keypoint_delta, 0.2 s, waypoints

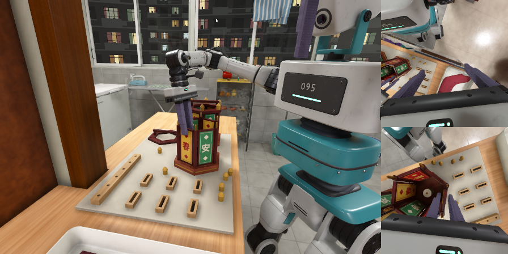R -8 261 681, 16 98 -13, -63 0 -78, 24. L 230 -13 323, 0 100 0, 30 0 -95, 128. Base. Camera 442, 0 34 94, 100 -1 0

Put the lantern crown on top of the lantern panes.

R498469504496500502498500501 L500500500 B500500500
